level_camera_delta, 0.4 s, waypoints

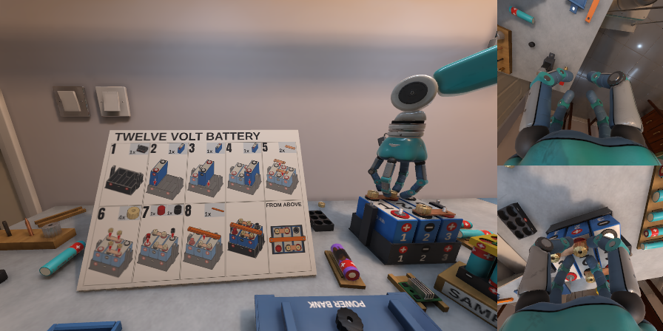R 346 156 373, 0 100 0, 49 -1 -87, 31, tips 0 -22 123, 22 0 123, 0 22 123, -22 0 123. L -375 -4 58, 0 100 0, 95 0 -31, 31, tips 0 23 123, 23 0 123, 0 -22 123, -23 0 123. Base. Head -20 14. Camera 280, 0 25 97, 100 0 0

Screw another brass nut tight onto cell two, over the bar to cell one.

R500502500500500500499i500500500m500500500r500500500 L500500500499500500499t500499500i499500500m500500500r501500500 B500500500 E503500
